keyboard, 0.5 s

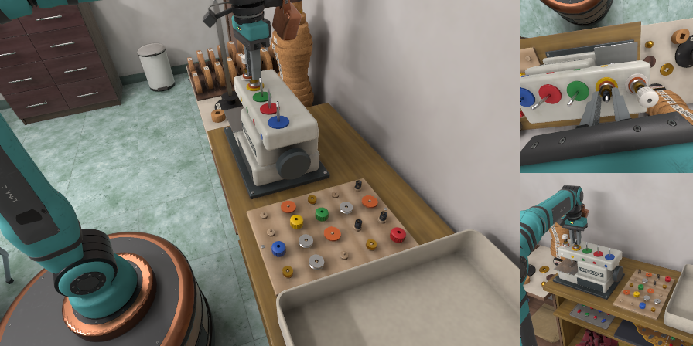R -40 321 719, 0 100 0, -39 0 92, 21. Camera 530, -5 67 74, 100 8 0

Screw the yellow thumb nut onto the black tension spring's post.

> d9 r43 s39
